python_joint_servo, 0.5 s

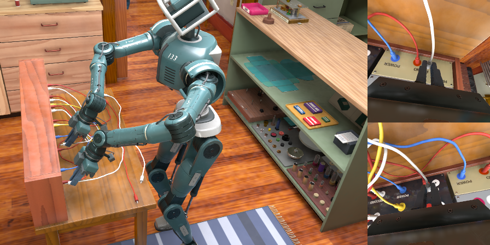R joints 85 -6 -102 69 54 -73 88, 562 101 967, 58 -2 -82, 3 100 -1, 11. L joints 99 56 -122 100 -124 42 -117, 570 307 949, 57 -1 -82, 1 100 0, 11. Torso joints 456. Base. Camera 618 1392 1979, -32 -75 -58, -94 35 7
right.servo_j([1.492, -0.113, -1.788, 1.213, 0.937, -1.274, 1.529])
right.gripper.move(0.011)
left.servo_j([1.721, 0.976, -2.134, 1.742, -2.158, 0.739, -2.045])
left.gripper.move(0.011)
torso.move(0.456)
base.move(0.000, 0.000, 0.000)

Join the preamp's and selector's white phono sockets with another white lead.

right.servo_j([1.432, -0.195, -1.838, 1.048, 0.923, -1.172, 1.488])
right.gripper.move(0.000)
left.servo_j([1.670, 0.939, -2.135, 1.680, -2.183, 0.697, -2.027])
left.gripper.move(0.000)
torso.move(0.455)
